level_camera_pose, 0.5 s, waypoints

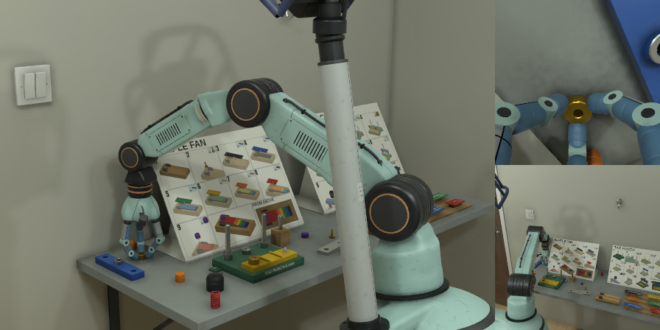R -264 670 1729, -1 100 0, -95 -1 30, 20, tips 0 -18 145, 16 9 146, -15 9 145. Base. Camera 685, 0 25 97, 100 0 0
R434667682499600500405499530020t500500500i500500500m500500500 B500500500

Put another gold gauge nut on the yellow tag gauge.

R436644682499600501400499494005t500508497i489493495m510494495
